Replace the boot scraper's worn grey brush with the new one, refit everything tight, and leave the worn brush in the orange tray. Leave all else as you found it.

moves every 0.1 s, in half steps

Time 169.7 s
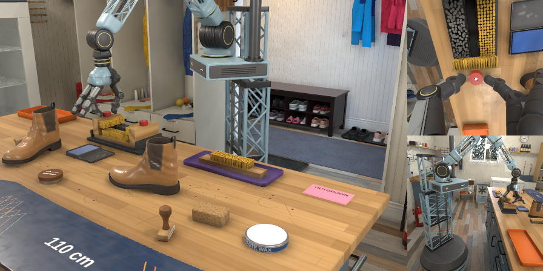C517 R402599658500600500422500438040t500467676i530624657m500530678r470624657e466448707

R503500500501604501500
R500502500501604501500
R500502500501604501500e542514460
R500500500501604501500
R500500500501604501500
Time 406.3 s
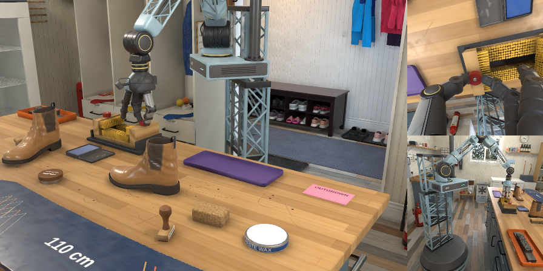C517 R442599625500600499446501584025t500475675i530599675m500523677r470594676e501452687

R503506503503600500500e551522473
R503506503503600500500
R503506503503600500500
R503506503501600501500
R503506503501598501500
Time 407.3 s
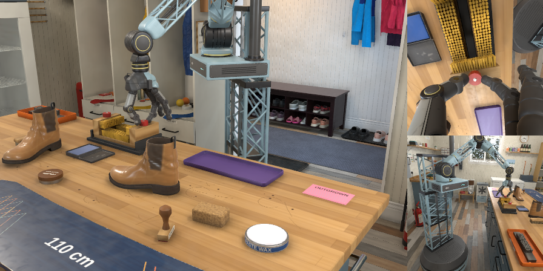C517 R443599625500600499578500563025t500475675i530599675m500523677r470594676e521463678

R501506501
hold
R500500500500500500500
hold
hold
hold
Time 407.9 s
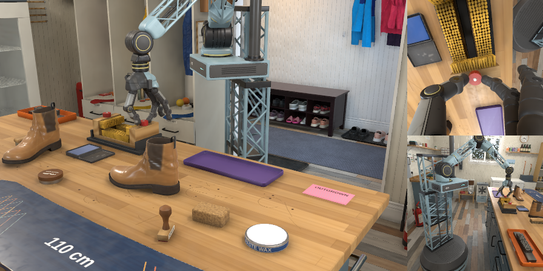C517 R443599625499600499579501562025t500475675i530599675m500523678r470594676e521462678

R500500500500500500500
hold
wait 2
R501504501501494499500t500510497m500482494
R501506501501488499500t500504499m500493498
R501506501501488499500t500499500m500501500
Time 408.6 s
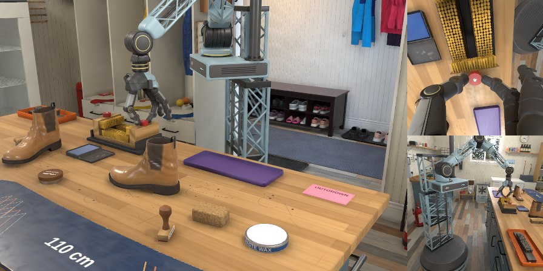C517 R443599625500600500575500566027t500474675i530599675m500524678r470594676e520462678

R501506501500486500500
R501506501500480500500m500501500
R500502503500468500500t500499500
R500500503500440500500t500498500i500503498m500503500r500504498
R501500501499416499500t500495500i500509494m500505500r500511495
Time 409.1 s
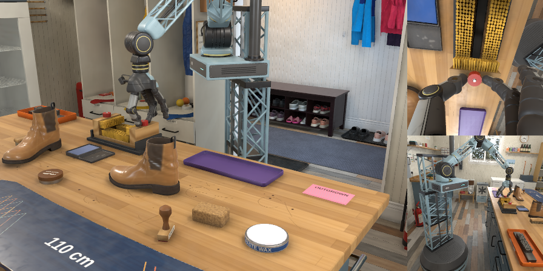C517 R443600625500600500548500587032t500471676i530601674m500527678r470596675e517460679

R501500501499404499500t500495500i500515491r500519490
R500500500499402499500t500495500i500516489r500517490
R500500500500402500500t500498500i500514490r500515490
R500498500500400500500i500509493r500512491
R501498501500398497500i500509492r500509493e458484519
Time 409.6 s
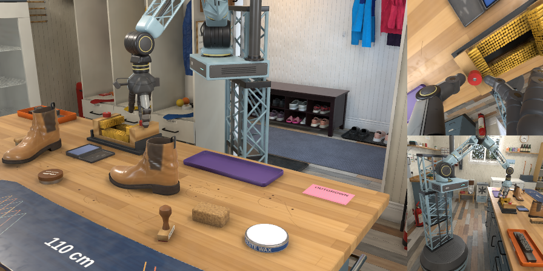C517 R443600625500600500471500596040t500467676i530619662m500530678r470619662e506454685

R499498501500398497500i500505495
R499500501499398499500r500503498
R500500500499398499500t500501500
R501498501499398499500
R500498500499398499500
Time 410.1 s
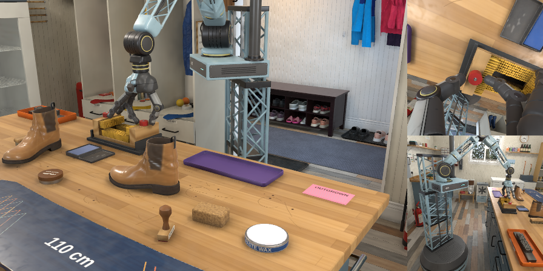C517 R443600625500600500403500524040t500467676i530624657m500530678r470623658e495450690

R500498500499396499500
R499498501499394499500r500502498
R499498501499394499500
R501498501499394499500
R500500500500394497500
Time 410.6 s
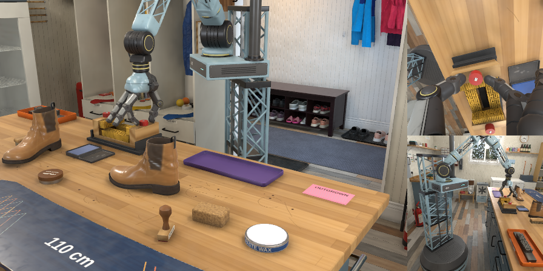C517 R443600625500600500419500442040t500467675i530624657m500530678r470623659e482448696

R499500501500394497500
R499500501499394499500
R501498501499394499500e460500520
R501498501499394499500
R500500500499394499500
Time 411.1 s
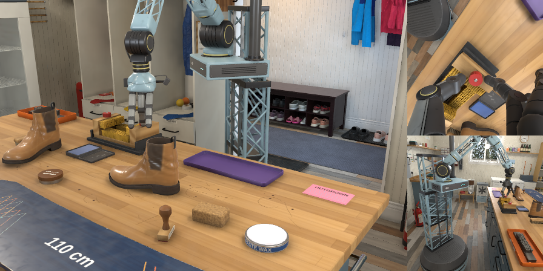C517 R443600625500600500502500400040t500467675i530624657m500530678r470623659e471449702

R497500500499394499500
R499498501500396500500
R500498500500398500500
R500500500499398499500
R499500501499398499500
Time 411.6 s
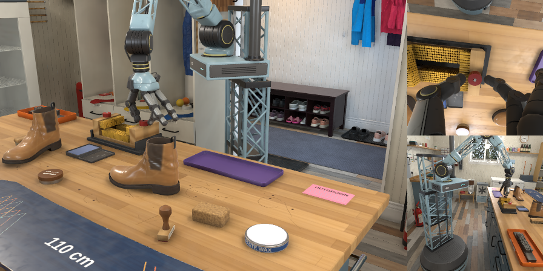C517 R443600625500600500582500443040t500467675i530624657m500530678r470623659e458451708

R499500501499408499500
R500498500500422500500
R500500500500450500500
hold
R500500500500496500500
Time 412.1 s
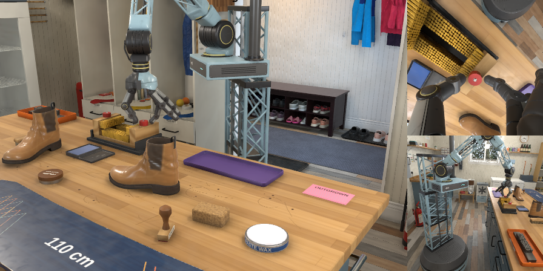C517 R443600626500600500600500497040t500468675i530624657m500530678r470623659e451454711

R500498500500500500500
hold
Rr500502498
Rt500503500m500496500
Rt500504500
Rt500504500m500496500
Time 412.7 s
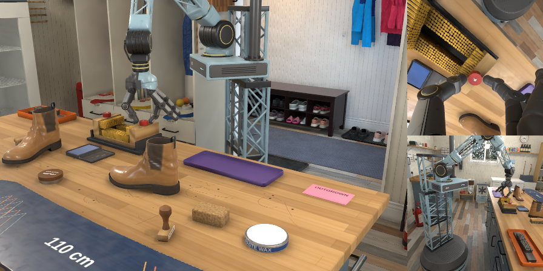C517 R443600625500600500600500497035t500469675i530624657m500528678r470622660e451454711

Rt500504500m500496500
Rt500504500m500496500
Rt500504500m500496500
Rt500501500m500498500
Rt500509497i500497503m500485495r500500499
Rt500517493i500494505m500472488r500497503
Rt500522491i500493506m500465484r500494505
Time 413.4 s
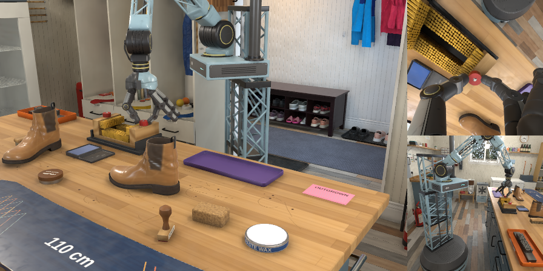C517 R443600625500600500600500497025t500475675i530620660m500523677r470618663e451454711

R500500500500520500500i500492506m500467484r500493505
R501500501500548500500t500522491i500492506m500466484r500492506
R501500501500574500500i500492506r500493505
R501500501500590500500i500492505r500493504
R501500501501600501500i500492505r500496502
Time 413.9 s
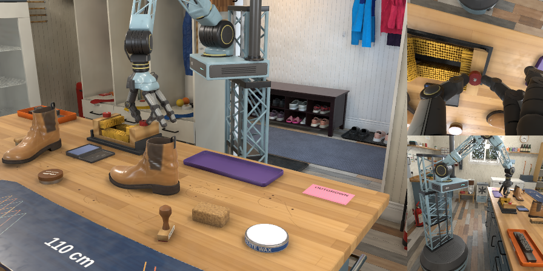C517 R443600625500600500583500444024t500475675i530608669m500522677r470607671e457451709

R501500501501604501500i500492505r500496502
R503502500500606500500t500522492i500492505r500494503
R501502501500606500500i500491504r500493504e550492475
R501502501503604500500
R503502500503604500500i500495502r500495502
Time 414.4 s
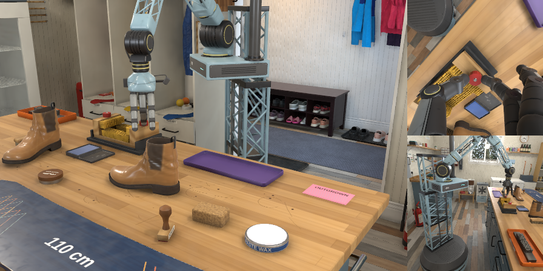C517 R443600625500600500502500400024t500475675i530596675m500523677r470599675e469449702

R503502500501606501500
R501502501501606501500
R503502500501606501500r500498501
R501502501501606501500
R501502501501606501500
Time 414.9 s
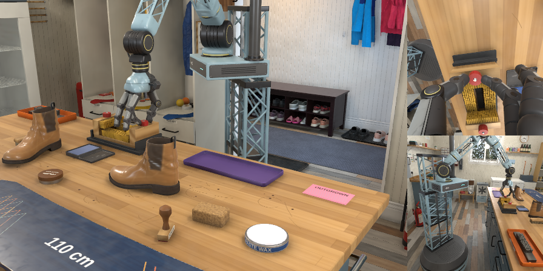C517 R443599625500600500425500434024t500475675i530595676m500523677r470595676e481449697

R501504501501604501500
R503504500501604501500
R501504501501606501500e553510475
R503504500501606501500
R501504501501606501500
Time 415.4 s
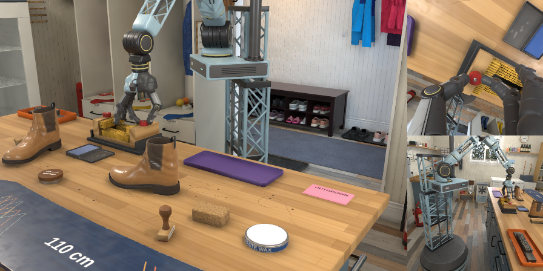C517 R443599625500600500403500523024t500476675i530595676m500523677r470595676e493450691

R501504501501604501500
R501504501501586501500
R503504500501558501500
R503504500500540500500
R503504500500536500500
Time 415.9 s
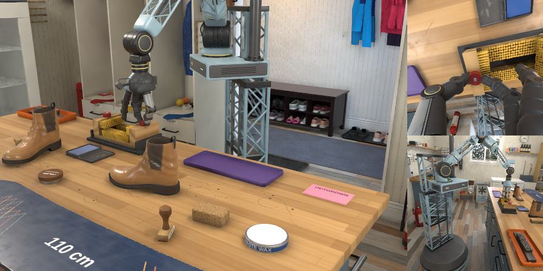C517 R442599625500600499441501581024t500476675i530595676m500523677r470595676e501453687

R501504501501536501500
R503504500501536501500
R503504500500536500500
R501504501501536499500
R501504501503536500500
